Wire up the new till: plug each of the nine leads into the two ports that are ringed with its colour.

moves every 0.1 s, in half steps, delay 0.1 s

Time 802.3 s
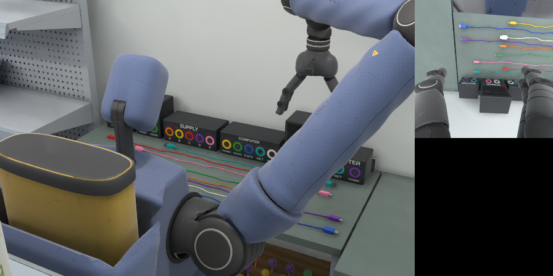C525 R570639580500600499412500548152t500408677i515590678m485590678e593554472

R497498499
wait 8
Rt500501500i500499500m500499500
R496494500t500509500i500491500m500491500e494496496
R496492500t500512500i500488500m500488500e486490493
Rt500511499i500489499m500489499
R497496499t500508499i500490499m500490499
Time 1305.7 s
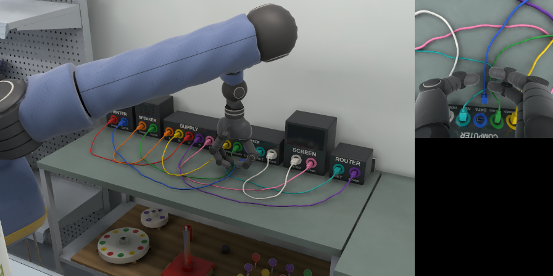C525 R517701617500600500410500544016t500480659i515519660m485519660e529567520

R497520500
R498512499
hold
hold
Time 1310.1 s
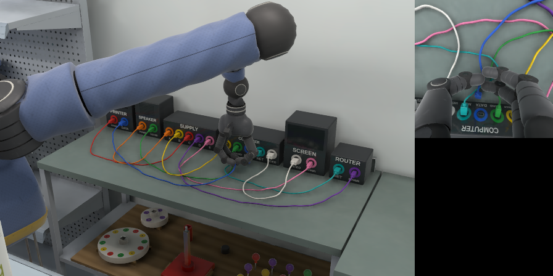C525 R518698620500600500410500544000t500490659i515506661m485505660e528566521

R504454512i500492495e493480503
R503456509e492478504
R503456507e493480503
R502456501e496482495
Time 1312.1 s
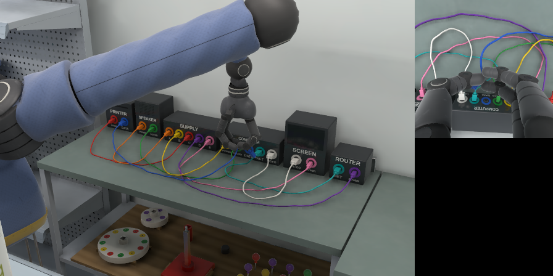C525 R519682612499600500411500545000t500491659i515506661m485505660e527557511

R474514474500502500500
R479522481500504500500
R486528488
R491530491e505516503
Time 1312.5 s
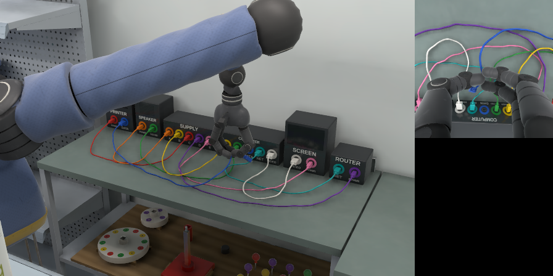C525 R514687607500600500412500547000t500491659i515506661m485505660e529559507

R495528494500502500500
R495526494
R491526491
R491522489
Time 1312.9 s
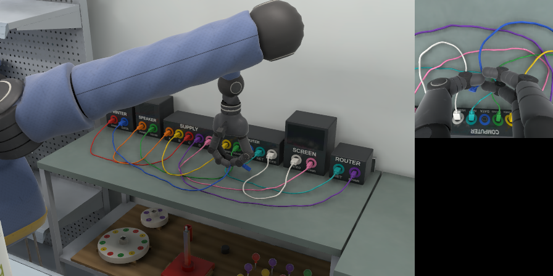C525 R513693605500600500412500548000t500491659i515506661m485505660e530562507

R492522487
R492522487
R489522488
R491520489
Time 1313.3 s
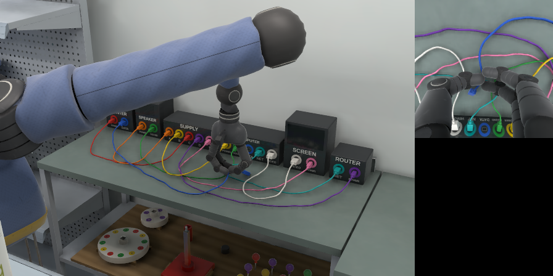C525 R512699603500600500412500548000t500491659i515506661m485505660e531566506

R494518491
R493518493
R493518493
Re505522496
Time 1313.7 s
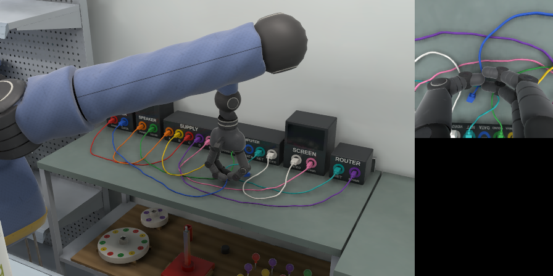C525 R511703601500600500412500548000t500491659i515506661m485505660e532568506

R498502499
R497498500
hold
hold
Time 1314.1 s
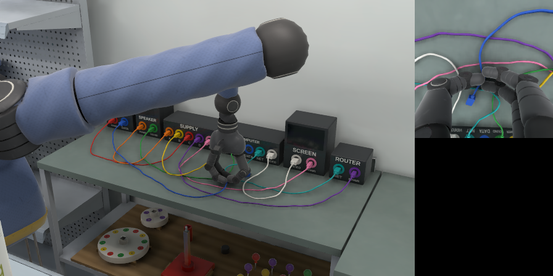C525 R511705601500600500412500548000t500491659i515506661m485505660e532571505

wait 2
Rt500507495i500494496m500495497
R497500500t500498497i500504498m500505499
R497502500t500488499i500515499m500515500
R498502499t500484500i500518500m500518501
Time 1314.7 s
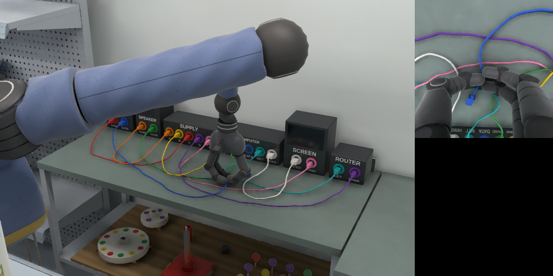C525 R511705601500600500412500548000t500489657i515507659m485507659e532571505

Ri500515501m500515501
Ri500507501m500507501
hold
hold
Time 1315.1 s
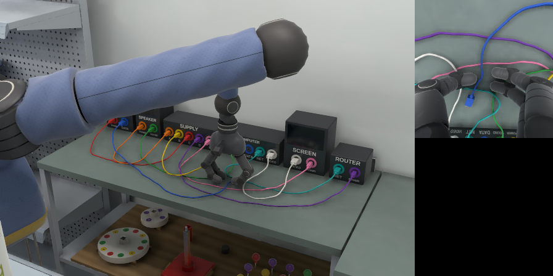C525 R511705601500600500412500548027t500474658i515524660m485524660e532571505

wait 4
R497490500
R497480500
R501472506
R508468513
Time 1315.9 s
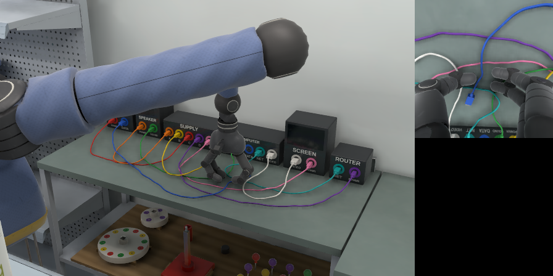C525 R511704601500600500412500548027t500474658i515524660m485524660e532571505

R518468520
R523472523
R516482516
hold
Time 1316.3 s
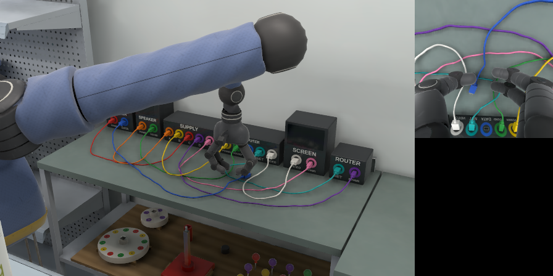C525 R515698604500600500412500548027t500474658i515524660m485524660e531568506

hold
hold
hold
R505476506500504500500e495488507
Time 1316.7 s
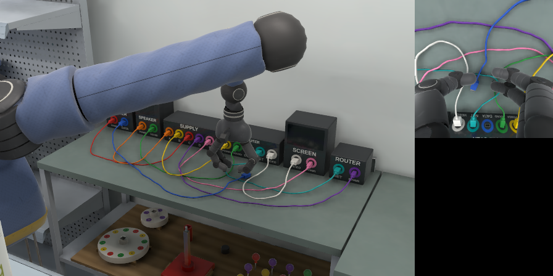C525 R516697605500600500412500548027t500474658i515524660m485524660e531568507

R515458513500510500500
R528474522500520500500
R537506528500528500500
R540528530500530500500
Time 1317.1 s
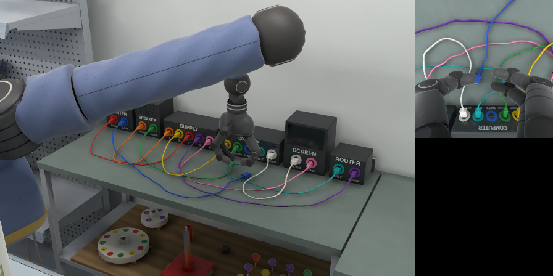C525 R519692608500600500416500554027t500474658i515524660m485524660e531565507

R535530527500526500500
R519518515500516497500
hold
hold
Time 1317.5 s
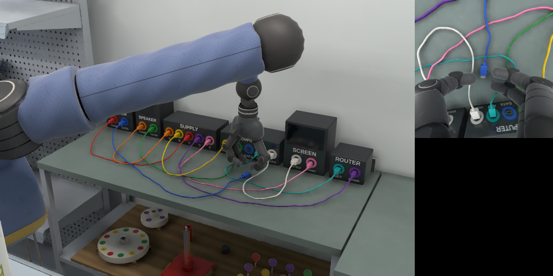C525 R527699613499600499427500569027t500474658i515524660m485524660e531570513

hold
R489512495
R482524490502500501500e503514500
R484528489
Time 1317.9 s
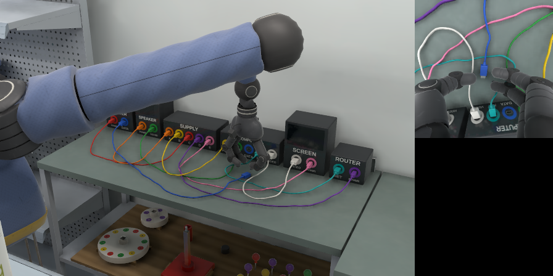C525 R526699612500600500427501569027t500474658i515524660m485524660e531570513

R491524491
R496522495
R500518497
R500510497
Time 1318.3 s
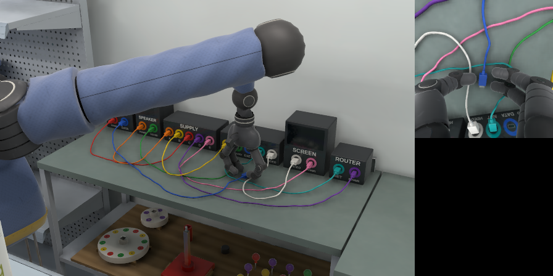C525 R524705611500600500427500569027t500474658i515524660m485524660e532573512

hold
Rt500500501
hold
Rt500505501i500496500m500496500
Rt500505500i500495500m500495500
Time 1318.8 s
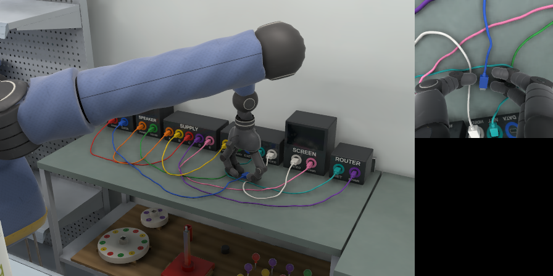C525 R524707610500600500427500569026t500475658i515524660m485524660e532574512

Ri500495500m500495500
Rt500503500i500495500m500495500
Ri500495500m500495500
Rt500503500i500495500m500495500
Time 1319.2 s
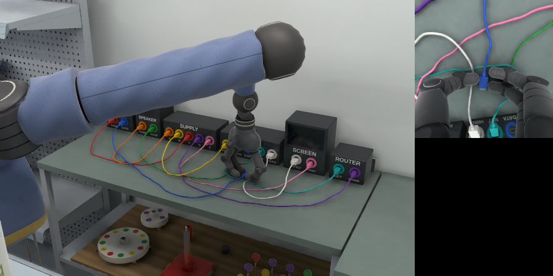C525 R524707610500600500427500569015t500480658i515518660m485518660e532574512

Rt500499500i500495500m500499500
Ri500495500
Ri500495500
Rt500499500i500495499
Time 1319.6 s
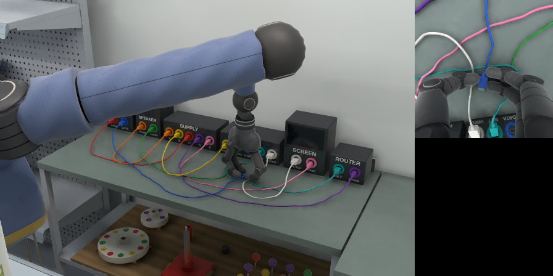C525 R524707610500600500427500569012t500480658i515512660m485516661e532574512

Ri500494499
hold
Rt500505498i500497498m500496498
Rt500514493i500491494m500488494
